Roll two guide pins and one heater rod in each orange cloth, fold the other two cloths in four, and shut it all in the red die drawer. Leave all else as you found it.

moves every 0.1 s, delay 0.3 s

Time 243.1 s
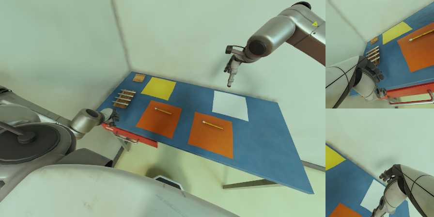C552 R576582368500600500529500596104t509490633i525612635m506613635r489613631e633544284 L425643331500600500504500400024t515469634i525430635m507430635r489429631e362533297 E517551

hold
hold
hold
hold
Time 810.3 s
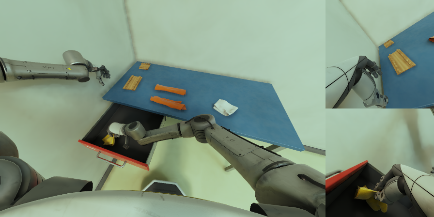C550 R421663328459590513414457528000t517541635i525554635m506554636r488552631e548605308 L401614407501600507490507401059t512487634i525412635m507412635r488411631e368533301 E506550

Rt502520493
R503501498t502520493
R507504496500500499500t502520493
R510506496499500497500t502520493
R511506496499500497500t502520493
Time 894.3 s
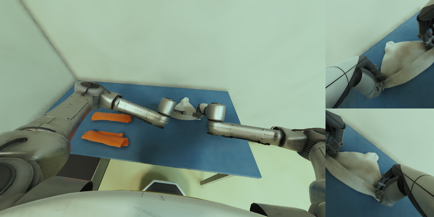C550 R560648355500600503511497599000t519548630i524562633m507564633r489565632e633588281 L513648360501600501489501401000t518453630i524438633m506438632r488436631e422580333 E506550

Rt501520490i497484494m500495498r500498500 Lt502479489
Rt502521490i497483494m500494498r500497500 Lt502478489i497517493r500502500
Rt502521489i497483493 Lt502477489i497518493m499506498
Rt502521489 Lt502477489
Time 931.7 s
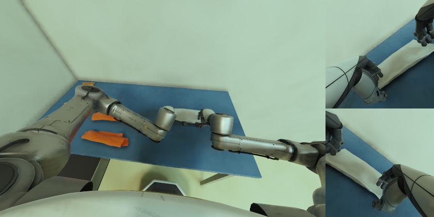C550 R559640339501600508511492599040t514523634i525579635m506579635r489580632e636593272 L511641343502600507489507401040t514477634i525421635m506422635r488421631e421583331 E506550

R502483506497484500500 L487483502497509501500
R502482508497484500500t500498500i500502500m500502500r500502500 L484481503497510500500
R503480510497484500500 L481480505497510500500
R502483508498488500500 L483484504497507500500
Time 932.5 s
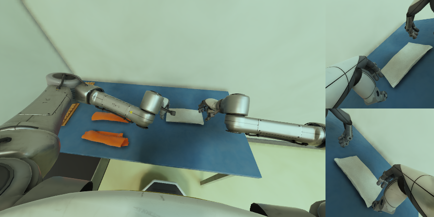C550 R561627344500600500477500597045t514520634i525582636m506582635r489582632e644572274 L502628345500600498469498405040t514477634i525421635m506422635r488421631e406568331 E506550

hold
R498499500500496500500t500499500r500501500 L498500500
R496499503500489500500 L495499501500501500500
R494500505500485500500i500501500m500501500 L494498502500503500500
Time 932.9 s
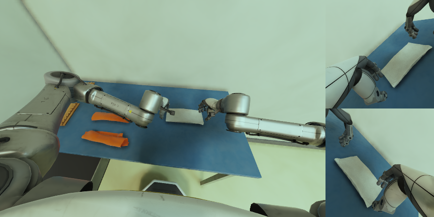C550 R561628344500600500477500597045t514520634i525582636m506582635r489582632e644572274 L502628345500600499468499405040t514477634i525421635m506422635r488421631e405567331 E506550

R493500505500483500500t500499500r500501500 L493498503500503500500
R492500505500483500500t500499500i500502500m500502500r500501500 L493498503500503500500
R492500505501483500500i500501500m500501500 L493498502500503500500
R491501505501483500500t500499500i500501500m500501500r500501500 L494498502500503500500
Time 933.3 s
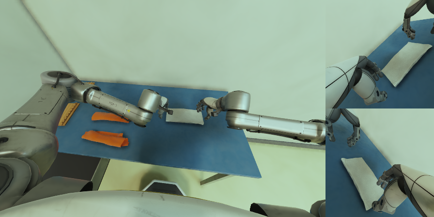C550 R559628345500600500461500592047t513519634i525582636m507582635r489583632e644570274 L501627346500600498466498406040t514477634i525421635m506422635r488421631e404566330 E506550

R491501506500483500500t500499500e495486514 L494498502500502500500
R489501506500483501500t500498500i500501500m500501500r500502500 L493498503500502500500
R490501506500483501500 L493498503500503500500
R489502506500483500500i500501500m500501500 L494498503500503500500
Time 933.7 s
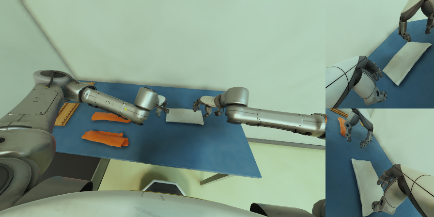C550 R556629348500600500439500579049t513519634i525583636m507584635r489584632e644566277 L498627347500600498462498408040t514477634i525421635m506422635r488421631e400564329 E506550

R488502507500483500500i500501500m500501500 L494498502500503500500
R485504508500483500500t500499500i500501500m500501500r500501500 L493498502500503500500
R483506509500483500500i500501500 L493498502
R483507509500483500500t500499500i500501500m500501500 L493498503500502500500
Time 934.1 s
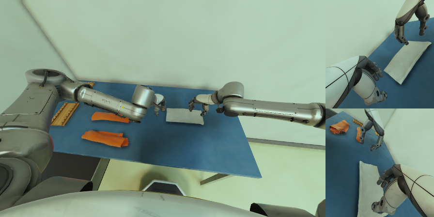C550 R551630351500600500419500558051t513517634i525584635m507585635r489585632e640559285 L495626349499600498458498409040t514477634i525421635m506422635r488421631e396562327 E506550

R483508509500483500500i500501500 L494498503500503500500
R484509508500482500500t500499500i500501500m500501500r500501500 L494498503500503500500
R486510506500482500500i500501500 L494498502500503500500
R488510504501485500500 L494498502500503500500
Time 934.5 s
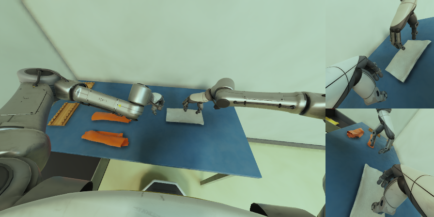C550 R544633355500600500408500538053t513516634i525585635m507586635r489586632e635557292 L493626350499600498455498411040t514477634i525421635m506422635r488421631e394561325 E506550

R492511501501489500500 L494498502500503499500
R495511499500494500500 L494498502500503500500
R497512499e492507506 L494498502500502500500
R498509499 L496498501500502500500
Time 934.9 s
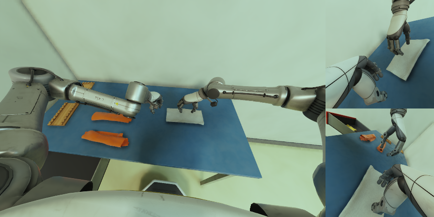C550 R539638358499600500401499515054t513516634i525586635m507586635r489587632e627559300 L491625352499600498451498413040t514477634i525421635m506422635r488421631e391559324 E506550

R499504499
hold
L500499499
hold
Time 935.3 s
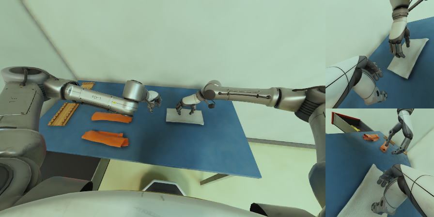C550 R538642358499600499401500512054t513516634i525586635m507586635r489587632e625562303 L489625353500600498448498415040t514477634i525421635m506422635r488421631e388558322 E506550

hold
R500503499
R499507499
R499508499501499501500
R500507499
R500506498500500500500
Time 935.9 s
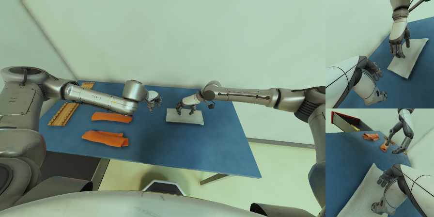C550 R538644358499600500401500512054t513516634i525586635m507586635r489587632e624562303 L489625353500600498448498415040t514477634i525421635m506422635r488421631e388557322 E506550

R500505498
R499503499
R499502499
R500501499
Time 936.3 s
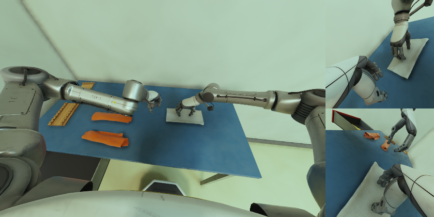C550 R538647358499600500401499511054t513516634i525586635m507586635r489587632e624565302 L489625353499600498448498415040t514477634i525421635m506422635r488421631e388557322 E506550

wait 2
R499501499t500503500i500498500m500499500r500497500
R498501499t501511498i500494499m500497499r500494500
R498501499t502523496i499488499m500493499
R498501499t503535491i499481497m500490498r500495500
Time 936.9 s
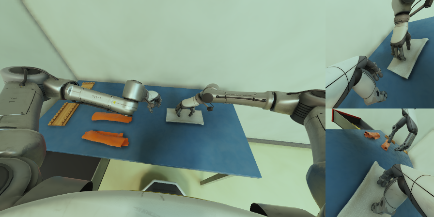C550 R538648358499600500401499511055t513515634i525586635m507586635r489587632e624565303 L489625353500600498448498415040t514477634i525421635m506422635r488421631e388557322 E506550

R498500499t502530491i499482496m500489498r500495500
R498500499t500514496i499488498m500491499r500493500
R498499499t498498502i500497500r500491500
R498499499t497493504i500500501m500497501r500493500
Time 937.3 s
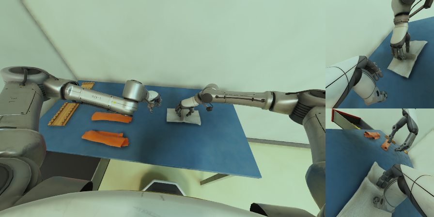C550 R537648358499600500401499511026t516535631i524575634m507579634r489581632e623566303 L489625353499600498448498415040t514477634i525421635m506422635r488421631e388557322 E506550

R498499499t497490504i500503501m500501501r500497500
R498499499t497487504i501506502m500502501r500501500
R497499499t497484504i501509502m500505502r500505500
R497499499t498489503i501506502m500502502r500503500
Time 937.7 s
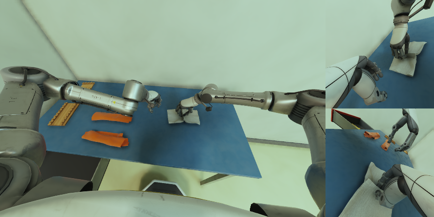C550 R536648358499600500401499511006t518546629i524565633m507571633r489572632e623566303 L489625353500600498448498415040t514477634i525421635m506422635r488421631e388557322 E506550

R498500499t499493502i501505501m500501501
R498500499t500498501i500500501r500498500
R498501499t500504500i500498500m500499500r500495500
R498501499t501511498i499494499m500497499r500494500
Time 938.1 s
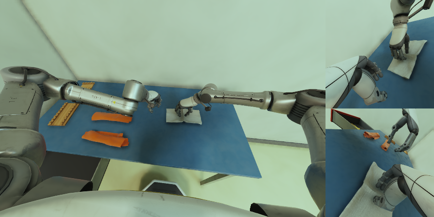C550 R535648358499600500401499511027t515531634i525573635m507574635r489575632e622566304 L489625353499600498448498415040t514477634i525421635m506422635r488421631e388557322 E506550

Rt501516496i499492498m500495499
Rt501510497i499495498m500497499r500497500
Rt500502500i500498500r500498500
Rt499497501i500501500r500498500
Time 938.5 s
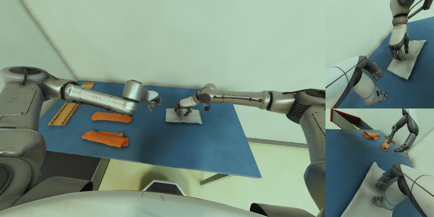C550 R534648358499600500401499511024t516532634i525572635m507572635r489570632e622566304 L489625353499600498448498415040t514477634i525421635m506422635r488421631e388557322 E506550

Rt499495502i501502501m500501501
Rm500500501r500498500
Rt499497501
hold
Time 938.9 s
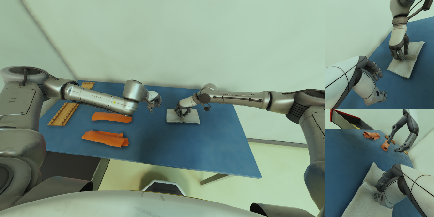C550 R534648358499600500401499511013t517539632i524567634m507569634r489567632e622566304 L489625353500600498448498415040t514477634i525421635m506422635r488421631e388557322 E506550

Rt500501500i500499500m500499500
Rt500510497i499494499m500497499
Rt502520493i499489497m500494498r500499500
Rt502523491i498487496m500493498
Rt502521491i498486495m500492498r500498500
Rt502522489i498485494m499492497
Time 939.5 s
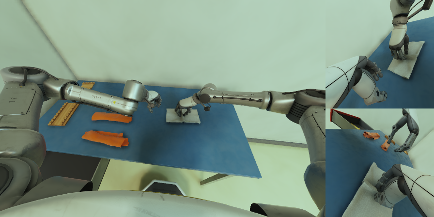C550 R534648358499600500401499511009t517541632i524566635m507568635r489565632e622566304 L489625353500600498448498415040t514477634i525421635m506422635r488421631e388557322 E506550

Rt502524487i498483493m499491496r500498500
Rt503527485i498481492m499490496r500498500
Rt503528485m500489496
Rt503528485i498480492
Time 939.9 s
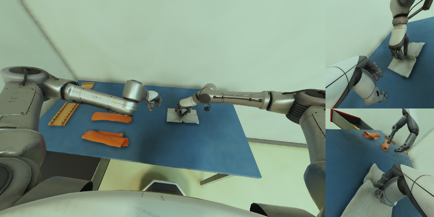C550 R534648358499600500401499511000t518548631i524564634m506565634r489563632e622566304 L489625353500600498448498415040t514477634i525421635m506422635r488421631e388557322 E506550

Rt503528484r500499500
Rt503529484i497479491m499488495r500498500
Rt503529484i497479491
Rt503529484
Rt503529483i497478490m500488495
R500499499t503530483i494479491r500499500
R500497499t503530483m500487495
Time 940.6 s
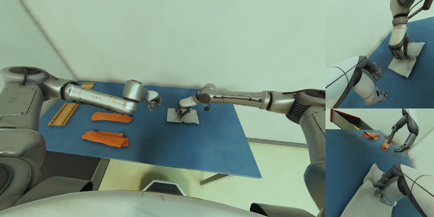C550 R534648358499600500401499511000t519549631i525564635m506564634r489560632e622566304 L489625353500600498448498415040t514477634i525421635m506422635r488421631e388557322 E506550

R500495499t503530483i496478490
R499493499t503530483i499477490
R499491498t503530483r500499500
R500490498t503530483
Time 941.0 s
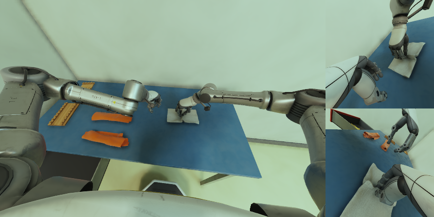C550 R534647358499600500401499511000t519549631i522564635m507563635r489559632e622566304 L489625353500600498448498415040t514477634i525421635m506422635r488421631e388557322 E506550

R500489499t503530483
R500487499t503530483
R500484499t503530483e500491502
R500482499t503530483e500489502
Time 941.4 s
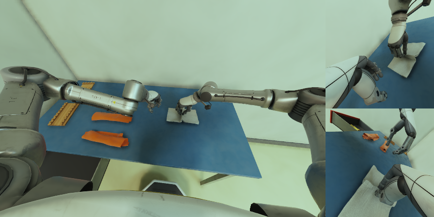C550 R534644358499600500401499511000t518549631i518563635m506562634r489558632e622564304 L489625353500600498448498415040t514477634i525421635m506422635r488421631e388557322 E506550

R500482499t503530483e501489501
R500481499t503530483
R500481499t503530483
R500481499t503530483
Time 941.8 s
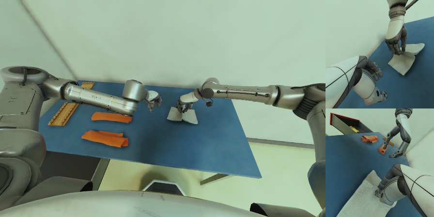C550 R534638358499600500401499511000t518549631i518563635m506562634r489558632e623560304 L489625353500600498448498415040t514477634i525421635m506422635r488421631e388557322 E506550

R499480499t503530483
R500480498t503530483
R500480498t503530483
R500479499t503530483
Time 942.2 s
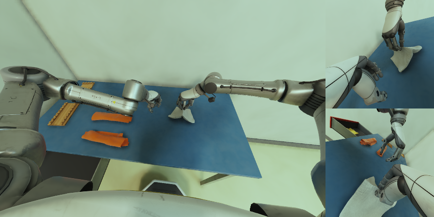C550 R534630358499600500401499511000t519549631i518563635m506562634r489558632e624555304 L489625353500600498448498415040t514477634i525421635m506422635r488421631e388557322 E506550

R499478499t503530483
R500478499t503530483e500487501
R500477499t503530483
R500477499t503530483
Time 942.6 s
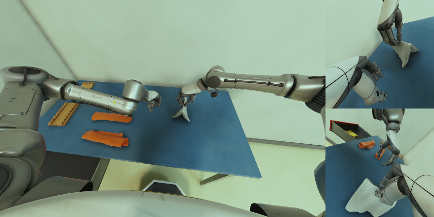C550 R534621358499600500401499511000t519549631i518563635m506562634r489558632e625551303 L489625353500600498448498415040t514477634i525421635m506422635r488421631e388557322 E506550

R500483499t503530483
Rt503530483
R500498499t503530483
Rt503530483
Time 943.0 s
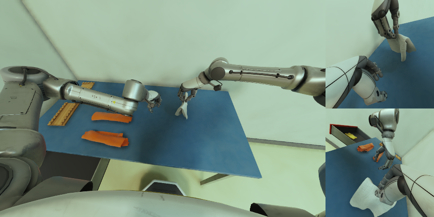C550 R534612358499600500401499511000t519549631i518563635m506562634r489558632e626545303 L489625353500600498448498415040t514477634i525421635m506422635r488421631e388557322 E506550

Rt503530483
Rt503530483
Rt503530483
Rt503530483
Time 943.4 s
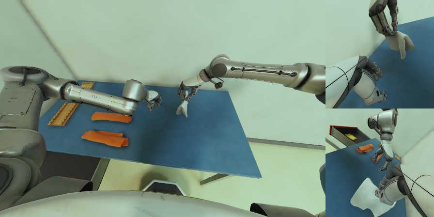C550 R534610358499600500401499511000t519549631i518563635m506562634r489558632e626544303 L489625353499600498448498415040t514477634i525421635m506422635r488421631e388557322 E506550

Rt503530483
Rt503530483
Rt503530483
Rt503530483
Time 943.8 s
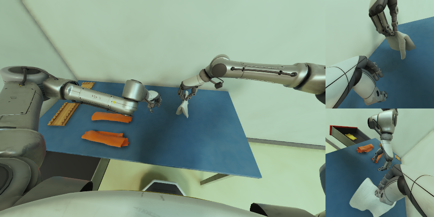C550 R534610358499600500401499511000t519549631i518563635m506562634r489558632e626544303 L489625353500600498448498415040t514477634i525421635m506422635r488421631e388557322 E506550

Rt503530483
Rt503530483
Rt503530483
Rt503530483
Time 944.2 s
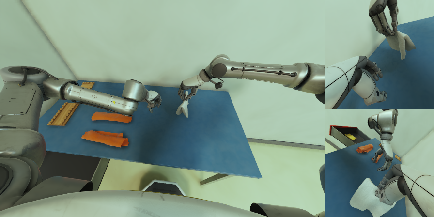C550 R534610358499600500401499511000t519549631i518563635m506562634r489558632e626544303 L489625353500600498448498415040t514477634i525421635m506422635r488421631e388557322 E506550

Rt503530483
Rt503530483
Rt503530483
Rt503530483
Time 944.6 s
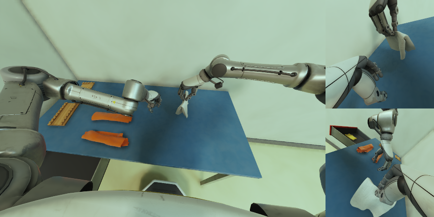C550 R534610358499600500401499511000t519549631i518563635m506562634r489558632e626544303 L489625353499600498448498415040t514477634i525421635m506422635r488421631e388557322 E506550

R499499498500503501500t503530483 L498498503501500500500
R497497498500508501500t503530483 L494497511501499499500e498493499
R495496498501512501500t503530483 L491496518501499499500e494491497
R494496499501514501500t503530483 L489496520502499499500
R494496498501514501500t503530483 L489496520502499499500
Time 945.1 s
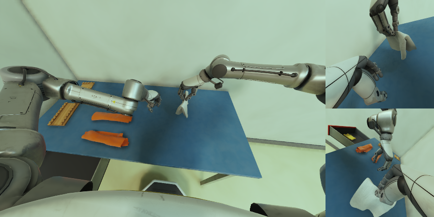C550 R533610358498600500401498517000t519549631i518563635m506562634r489558632e626544302 L487624355500600499448499414040t514477634i525421635m506422635r488421631e387556321 E506550

R494496498501514501500t503530483 L489496520502499499500
R494496498501514502500t503530483 L489496520502499499500
R494497498501514502500t503530483 L489496520502499499500
R494497498501514502500t503530483 L489496520502498499500
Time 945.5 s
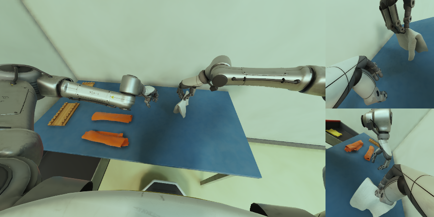C550 R531609358497600502407497537000t519549631i518564635m506562634r489558632e628543301 L483623364501600501449501414040t514477634i525421635m506422635r488421631e385554320 E506550

R494497498501514502500t503530483 L489497519
R494497499501514501500t503530483e498510502 L489497519502499499500e500499500
R493498499501514501500t503530483 L488497519502499499500e500496500
R493498499501514501500t503530483 L488497519502499499500
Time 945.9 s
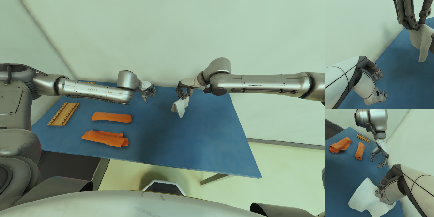C550 R529608358495600503415494553000t519549631i518564635m506562634r489558632e629546300 L479622372503600503451504413040t514477634i525421635m506422635r488421631e383553319 E506550

R494498498501514501500t503530483 L488497519502499499500
R494498498501514501500t503530483 L488498518502499499500
R494497499501514501500t503530483i503477490 L487498518503499499500
R493497499502514501500t503530483 L487498518
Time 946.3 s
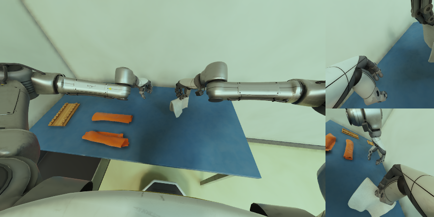C550 R526608358495600505429492570000t519549631i518564635m506562635r489558632e628551301 L474622381504600505452506412040t514477634i525421635m506422635r488421631e382552318 E506550

R493498499502514501500t503530482 L487498518502499499500
R494499499502513500500t503530482 L487498519502499499500
R494498499501513500500t503530483 L487498518502499499500
R493498499501514501500t503530483 L487498518503499499500
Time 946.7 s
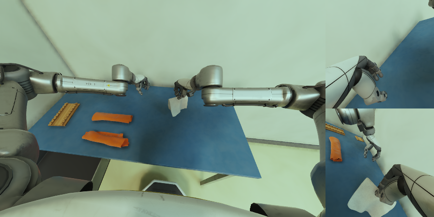C550 R523607358494599509445490583000t519549631i518564635m506562635r489558632e625557303 L468621390505600508453509412040t514477634i525421635m506422635r488421631e381552317 E506550

R493498500502514501500t503530483e484506512 L487498518503499499500
R493499500502514500500t503530482m500489495e484506512 L487498517502499499500e501499503
R494498500501514500500t503530482 L486498517502499499500e503497503
R495498499501511500500t503530483 L489498514
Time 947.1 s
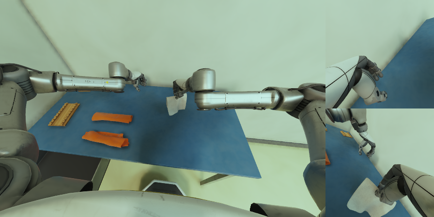C550 R520606359495599511463488592000t519549631i518564635m506562635r489558632e620562307 L463621398506599511455513412040t514477634i525421635m506422635r488421631e380552316 E506550

R498499499501506500500t503530483 L495499507501499500500
Rt503530483
Rt503530483 L501498498
R501499498t503530482
